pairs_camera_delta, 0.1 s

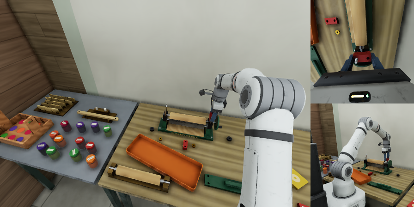R 328 71 816, 0 78 63, 24 -61 75, 51. Camera 728, 0 -77 -63

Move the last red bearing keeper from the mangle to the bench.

position x=+0 y=-28 z=-24 grip=-10
